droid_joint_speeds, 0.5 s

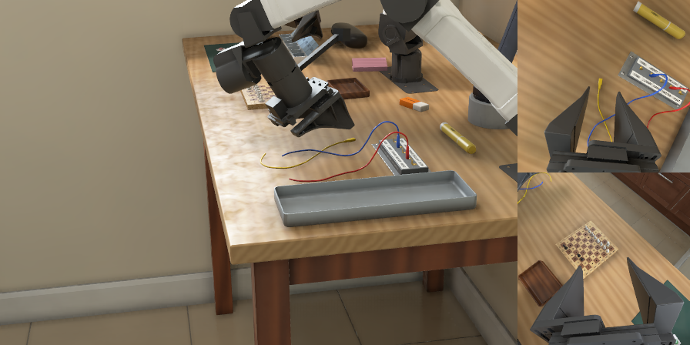R joints -46 -6 131 52 43 77, 325 -353 914, 54 49 -68, 78 -59 19, 75. L joints 33 48 65 90 69 44, 303 32 847, -50 -10 -86, -25 97 3, 46. Camera 704 1378 1336, -17 -91 -38, -98 20 -4

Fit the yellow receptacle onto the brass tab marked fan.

[0.00, 0.00, 0.00, 0.00, 0.00, 0.00, 0.00, 0.00, 0.06, 0.14, -0.13, -0.15, -0.02, 0.74]
